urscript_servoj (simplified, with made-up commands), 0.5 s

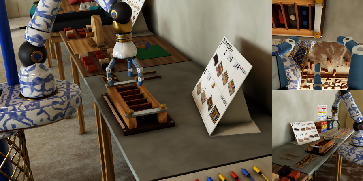R joints -22 24 -64 110 25 61 57, 410 -204 1076, 0 -1 -100, -33 -94 1, 104, tips 0 -60 146, 52 30 147, -52 29 147. Torso joints 594. Base. Camera 257 -1726 1638, 11 92 -37, 99 -15 -7
servoj([-0.3820, 0.4248, -1.1172, 1.9211, 0.4340, 1.0566, 0.9881])
rq_move(69)
set_thumb([0.000, -0.060, 0.146])
set_index([0.052, 0.030, 0.147])
set_middle([-0.052, 0.029, 0.147])
set_torso([0.594])
set_base([0.000, 0.000, 0.0000])

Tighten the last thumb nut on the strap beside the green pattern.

halt
